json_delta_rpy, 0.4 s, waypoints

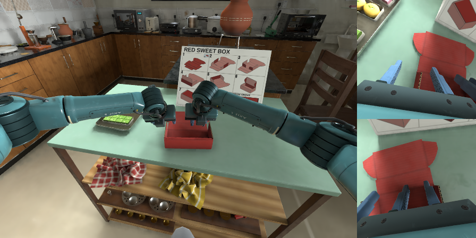R 617 -67 45, 46 0 -89, -1 -100 -1, 36. L 618 73 49, 58 -6 -82, 1 -100 8, 70. Base. Camera 116 2 444, 80 2 -60, 2 -100 0

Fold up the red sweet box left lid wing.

{"right": {"position": {"x": 0.1, "y": -0.2, "z": -0.1}}, "left": {"position": {"x": 0.2, "y": 0.2, "z": -0.2}}, "base": {"forward": 16.3, "left": 0.9, "turn_left": 0.0}}
